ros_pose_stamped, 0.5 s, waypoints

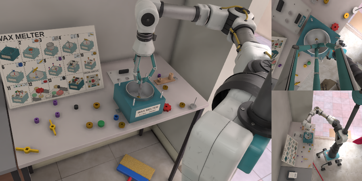R 459 -268 150, -3 -7 -100, -95 32 1, 0, tips 0 -3 198, 8 4 198, -8 4 198. Base. Camera 0 390 753, 45 -63 -64, -74 -66 13
pose: {position: {x: 0.4585, y: -0.2679, z: 0.1501}, orientation: {x: 0.585, y: -0.810, z: 0.018, w: 0.033}}
gripper: {position: 0.0004}
thumb: {thumb_x: 0.0000, thumb_y: -0.0026, thumb_z: 0.1977}
index: {index_x: 0.0076, index_y: 0.0043, index_z: 0.1985}
middle: {middle_x: -0.0078, middle_y: 0.0036, middle_z: 0.1985}
base: {forward: 0.0000, left: 0.0000, turn_left: 0.000}

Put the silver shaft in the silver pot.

pose: {position: {x: 0.4587, y: -0.2681, z: 0.1399}, orientation: {x: 0.581, y: -0.813, z: 0.010, w: 0.035}}
gripper: {position: 0.0041}
thumb: {thumb_x: 0.0000, thumb_y: 0.0024, thumb_z: 0.1957}
index: {index_x: -0.0114, index_y: -0.0009, index_z: 0.1905}
middle: {middle_x: 0.0112, middle_y: -0.0016, middle_z: 0.1906}
